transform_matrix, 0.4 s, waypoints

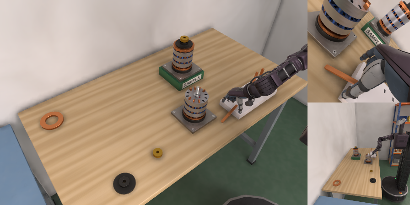R 427 -59 69, 0 -1 -100, 99 11 -1, 52, tips 14 -4 105, 13 86 105, 5 36 63, -8 34 55, -18 33 50. Base. Camera 19 681 891, 56 -42 -72, -60 -80 0
matrix: -0.109 0.994 -0.005 0.427 0.994 0.108 -0.011 -0.059 -0.011 -0.006 -1.000 0.069; gripper: 0.052; thumb: 0.014 -0.004 0.105; index: 0.013 0.086 0.105; middle: 0.005 0.036 0.063; ring: -0.008 0.034 0.055; little: -0.018 0.033 0.050
base: 0.000 0.000 0.000

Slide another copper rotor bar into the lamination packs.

matrix: -0.109 0.994 -0.006 0.428 0.994 0.109 0.000 -0.064 0.001 -0.006 -1.000 0.071; gripper: 0.047; thumb: 0.013 0.001 0.104; index: 0.013 0.079 0.105
base: -0.001 0.000 -0.001
